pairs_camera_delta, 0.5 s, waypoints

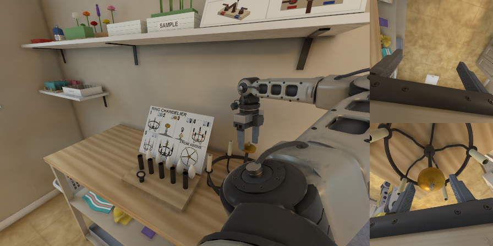R 241 76 557, 9 96 26, 85 -22 48, 70. L -347 47 39, 0 91 41, -47 36 -81, 110. Base. Head -62 24. Camera 1386, 0 -91 -41

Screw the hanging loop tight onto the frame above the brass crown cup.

R: position x=-37 y=-32 z=-11 rotation rx=+0.7 ry=-5.4 rz=-1.8 grip=-14 | L: position x=+0 y=+0 z=+0 | base forward=+0 left=+0 turn_left=+0.0
